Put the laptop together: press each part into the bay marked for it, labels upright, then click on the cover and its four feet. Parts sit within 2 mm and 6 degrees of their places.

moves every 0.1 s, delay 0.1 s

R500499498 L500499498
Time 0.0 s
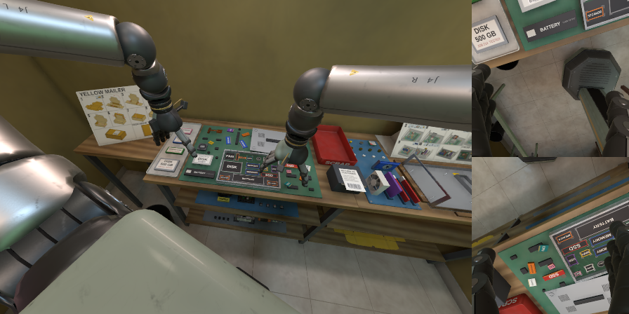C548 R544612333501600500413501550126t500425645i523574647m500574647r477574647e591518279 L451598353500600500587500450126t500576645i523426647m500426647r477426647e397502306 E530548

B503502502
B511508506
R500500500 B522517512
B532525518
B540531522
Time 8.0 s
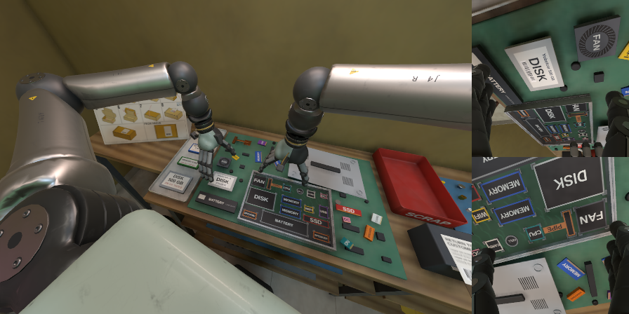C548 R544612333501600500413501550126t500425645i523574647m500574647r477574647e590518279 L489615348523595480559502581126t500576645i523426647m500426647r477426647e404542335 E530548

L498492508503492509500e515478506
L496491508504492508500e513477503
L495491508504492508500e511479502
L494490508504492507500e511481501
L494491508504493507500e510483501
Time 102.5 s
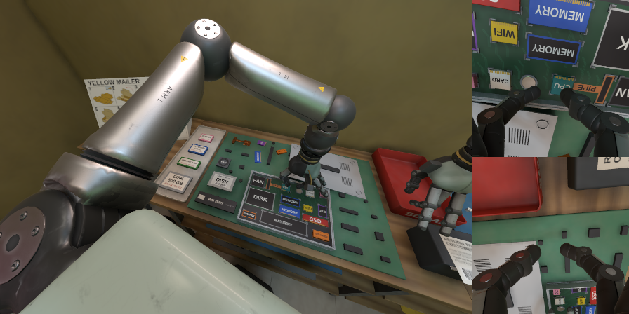C548 R632606309501600500469500405021t500480645i523602629m500519647r477602629e629515236 L552624335498600500402498521022t500520645i523398629m500481647r477398629e483523342 E530548

L473499545500495500500
L472499544500495500500
L473499543501495500500e481500505
L474500543501495501500e485500503
L475499542500495500500e487501503
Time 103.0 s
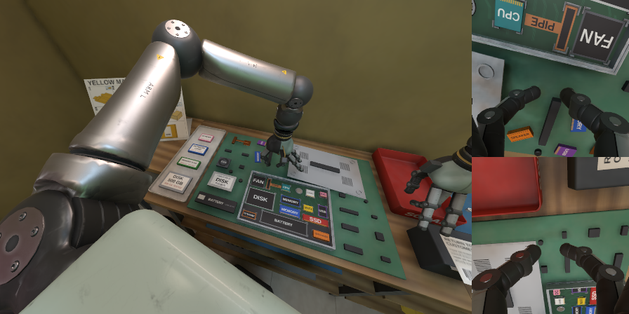C548 R632606309501600500469500405021t500480645i523602629m500519647r477602629e629515236 L538623359498600500401498511022t500520645i523398629m500481647r477398629e470524346 E530548

L479500535500496500500e490503503
L483500527501497500500
L488500517501498500500
L493500510500498500500
L497502504
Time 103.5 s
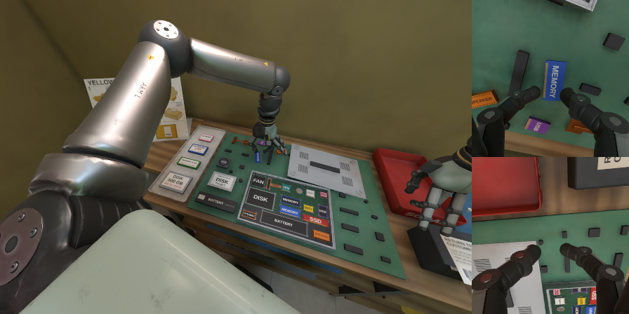C548 R632606309501600500469500405021t500480645i523602629m500519647r477602629e629515236 L529624374498600500400498505022t500520645i523398629m500481647r477398629e466525347 E530548

L499504500
L499503499
hold
hold
hold
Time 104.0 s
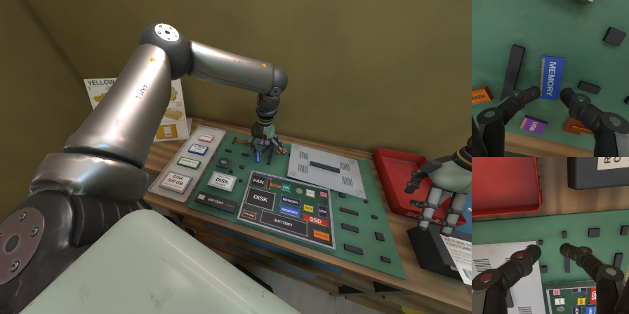C548 R632606309501600500469500405021t500480645i523602629m500519647r477602629e629515236 L528625375498600500400498504022t500520645i523398629m500481647r477398629e466526348 E530548

L500499499
hold
L501499499
hold
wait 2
L499505499500501500500t500499500m500501500
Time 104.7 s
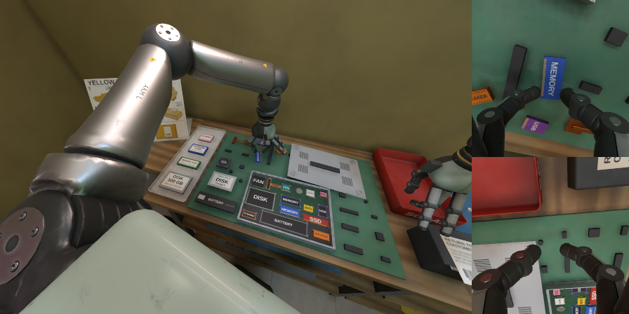C548 R632606309501600500469500405021t500480645i523602629m500519647r477602629e629515236 L529625375498600500400498504022t500520645i523398629m500481647r477398629e466526347 E530548

L499510499
L499512499500501501500
L499511499
L499509499500501500500
L498507499
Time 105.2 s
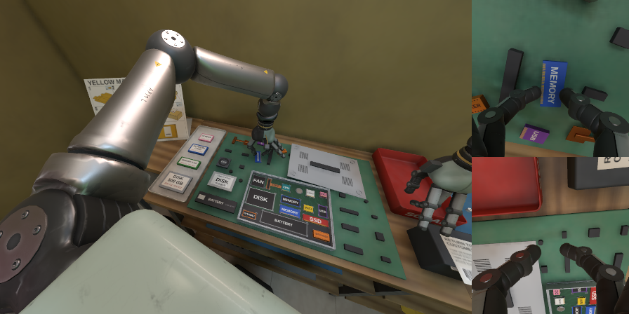C548 R632606309501600500469500405021t500480645i523602629m500519647r477602629e629515236 L529631375497600499400497506020t500520645i523398629m500482647r477398629e468529348 E530548

L498505499
L499503499
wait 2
Lt500497500m500504500
Lt500495500m500505500
Lm500505500
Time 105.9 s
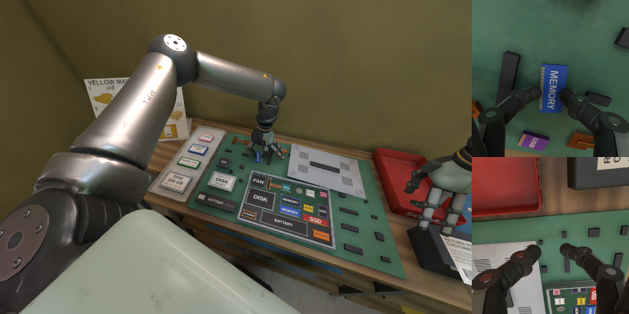C548 R632606309501600500469500405021t500480645i523602629m500519647r477602629e629515236 L529632375497600499400497507018t500519645i523398629m500483647r477398629e468530349 E530548

Lt500495500m500500499
Lt500495500m500500499
L499500499t500495500
Lt500497500
Lt500497499i500501500m500505499r500501501
Lt500497498i500504503m500507498r500505504
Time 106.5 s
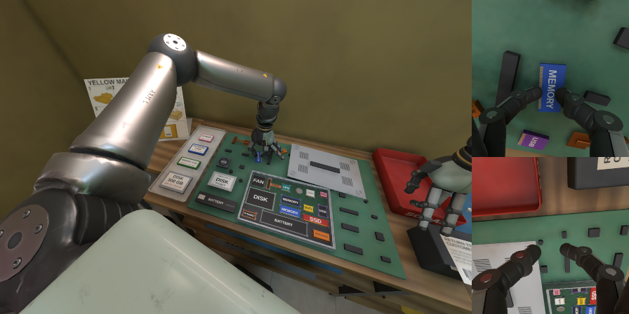C548 R632606309501600500469500405021t500480645i523602629m500519647r477602629e629515236 L529632375497600499400497507013t500514645i523398630m500483647r477398629e468530349 E530548

Li500506505r500506505
L499500500i500506505m500506498r500506505
Li500506505r500506505
Li500506505r500507505
L499500499i500505504r500507504
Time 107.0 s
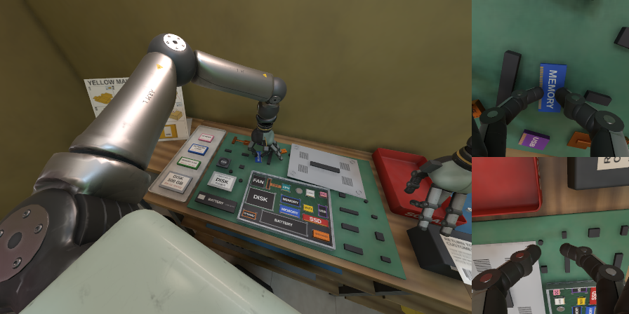C548 R632606309501600500469500405021t500480645i523602629m500519647r477602629e629515236 L529632375497600499400497507012t500514645i523406636m500485646r477406636e468530349 E530548

Li500502502r500505503
Li500499499r500504502
hold
hold
L499498499
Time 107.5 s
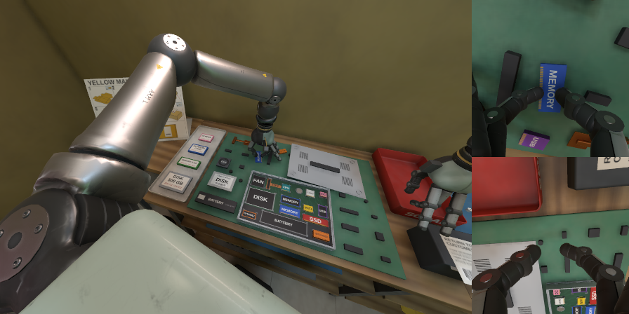C548 R632606309501600500469500405021t500480645i523602629m500519647r477602629e629515236 L529632375497600499400497507012t500514645i523410639m500485646r477413640e467530349 E530548

L499496499
L500492497500502500500
L502488493500506500500
L505483487500511500500
L507480481500517500500
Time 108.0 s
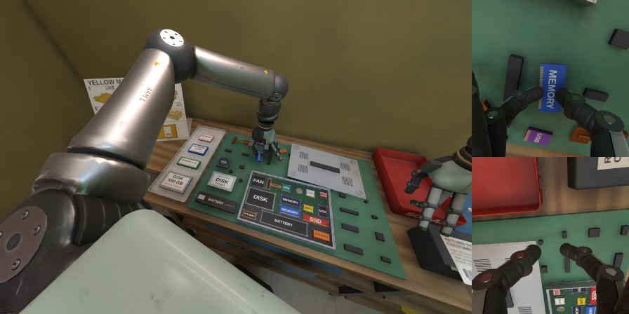C548 R632606309501600500469500405021t500480645i523602629m500519647r477602629e629515236 L530627372497600500401497516012t500514645i523410639m500485646r477413640e467526347 E530548

L509486474500523500500
L512493468500528500500
L513498465500531500500e512490494
L514498465500532500500e513489493
L513499465500532500500e514491493
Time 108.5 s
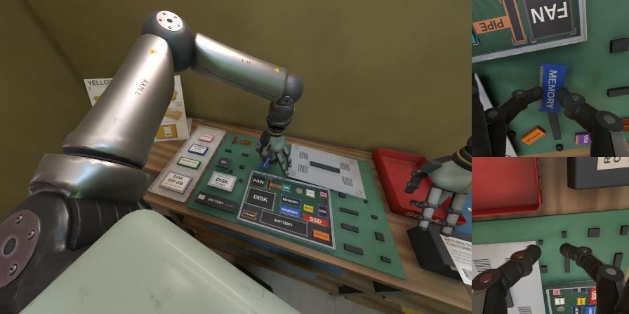C548 R632606309501600500469500405021t500480645i523602629m500519647r477602629e629515236 L537624356497600501423497563012t500514645i523410639m500485646r477413640e471520344 E530548

L513499466500531499500e514493493
L513499466499531499500e515493493
L514499465499532500500
L514499465500532500500
L513500466500531500500
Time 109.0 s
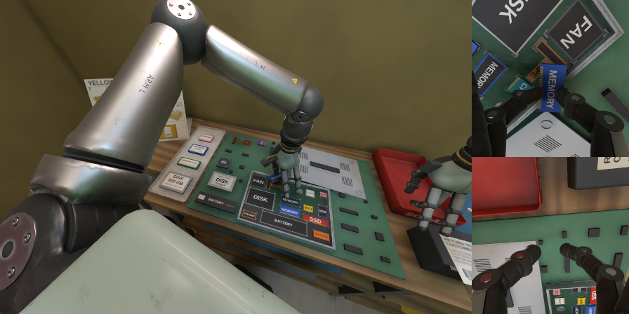C548 R632606309501600500469500405021t500480645i523602629m500519647r477602629e629515236 L544624339498600502467498594012t500514645i523410639m500485646r477413640e478516341 E530548

L512500466500531500500
L512499468499529499500
L511500472499524499500e516495489
L507501479500519500500
L504502485500514500500
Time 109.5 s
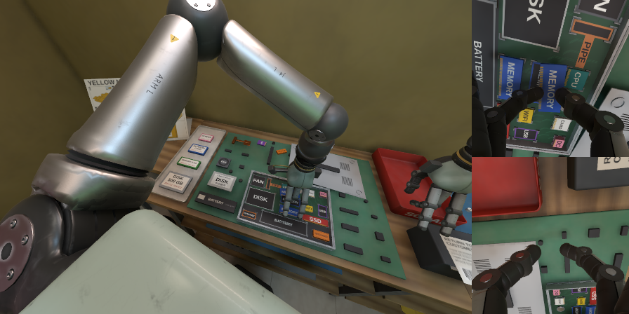C548 R632606309501600500469500405021t500480645i523602629m500519647r477602629e629515236 L551624321500600502523498597012t500514645i523410639m500485646r477413640e489512334 E530548

L502503491500508499500
L500505496
L499505499
L499503500
L499501500500500500500
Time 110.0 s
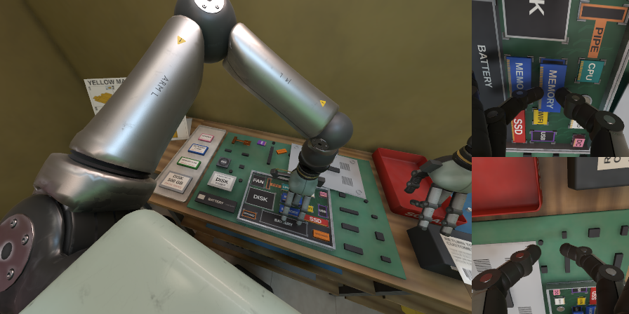C548 R632605309501600500469500405021t500480645i523602629m500519647r477602629e629515236 L552626319500600502530498595012t500514645i523410639m500485646r477413640e490513334 E530548

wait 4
L498499500
hold
L498499500
hold
hold
L499502500
L499505500
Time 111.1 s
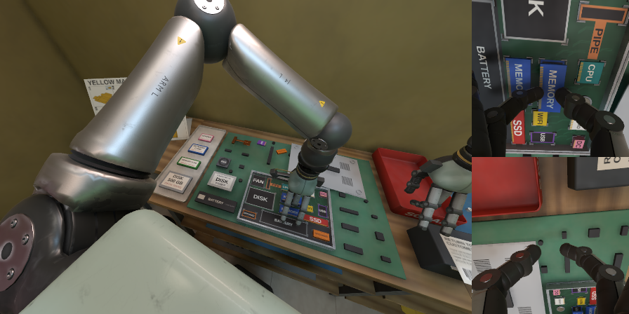C548 R632606309501600500469500405021t500480645i523602629m500519647r477602629e629515236 L552626319500600502530498595012t500514645i523410639m500485646r477413640e490513334 E530548

L498506499
L498506499
L499505500
L499505500
L499505500
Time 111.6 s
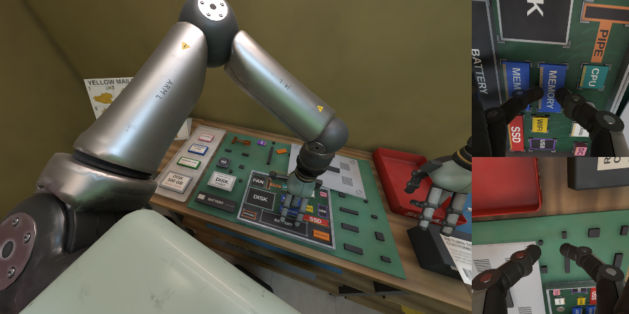C548 R632606309501600500469500405021t500480645i523602629m500519647r477602629e629515236 L552629319500600502530498595012t500514645i523410639m500485646r477413640e491515335 E530548

L499507500
L499510500
L498511500
L498512500
hold
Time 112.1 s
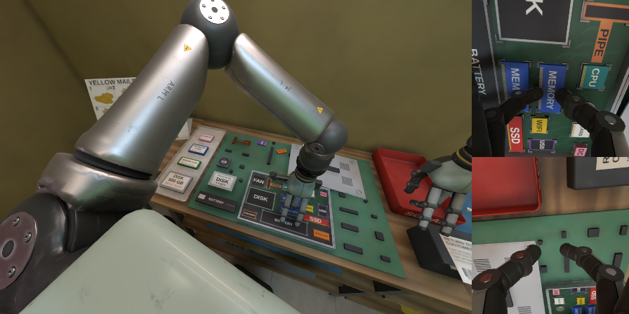C548 R633606309501600500469500405021t500480645i523602629m500519647r477602629e629515237 L552630320501600503530497595013t500514644i523410639m500484645r477413640e492516336 E530548

hold
L498513500
L498515499
L497516499
L498516499
hold
L498516500
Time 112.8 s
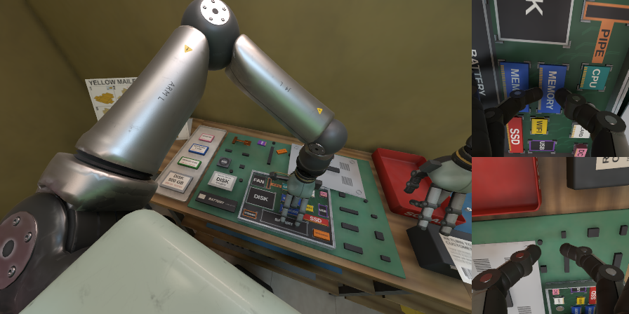C548 R633605309501600500469500405021t500480645i523602629m500519647r477602629e629515238 L553630320501600503530497595013t500514644i523410639m500484644r477413640e492516336 E530548

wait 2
L498507500i500496497
L498499500500500500500t500500501m500503501r500496498
L498497500t500507501i500490492m500497501r500489493
L498495500t500511501m500493501r500486490
L498490503500498500500t500511501m500492501
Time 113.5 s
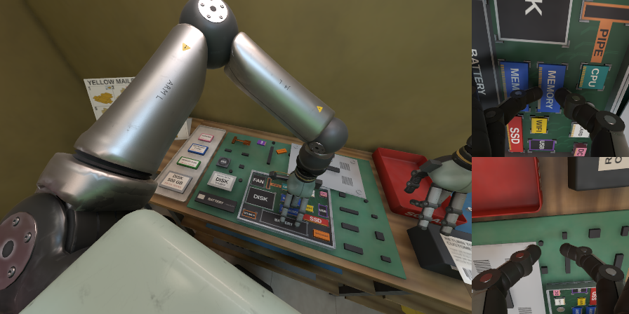C548 R632606309500600500469500405021t500480645i523602629m500519647r477602629e628515236 L552629319501600503530497595017t500517644i523407637m500482646r477406636e490515335 E530548

L497487508500495500500i500495496r500493495
L495487517500491499500i500497497m500498500e490493502
L493488525500486500500i500496497
L492491535500481500500i500496497
L490495542500477500500
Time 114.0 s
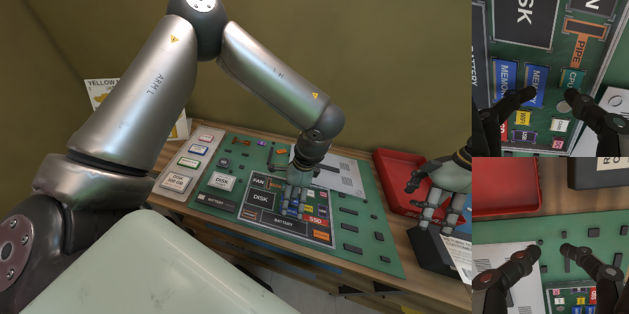C548 R632606309501600500469500405021t500480645i523602629m500519647r477602629e629515236 L550624329500600503513497599031t500526645i523403634m500476646r477398630e484513337 E530548

L488498546500475500500i500496496
L489499548500474500500i500497497r500498498
L489499547500475500500
L489500547500474500500
L490500546500475500500i500499499
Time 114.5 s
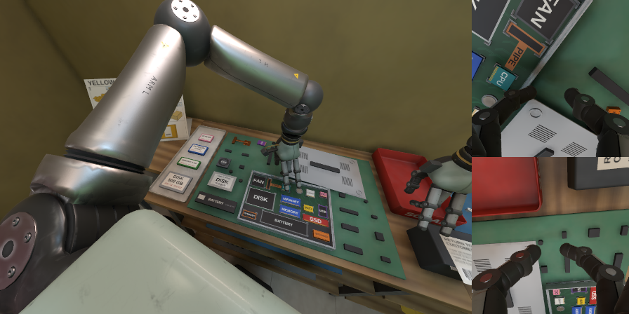C548 R632606309501600500469500405021t500480645i523602629m500519647r477602629e629515236 L545623354499600502466498594032t500526645i523398630m500476646r477399631e477518342 E530548

L489500547500474501500
L489499548501474501500e503519506
L489500546501475500500e506519505
L489500547500475500500
L490499544500476500500
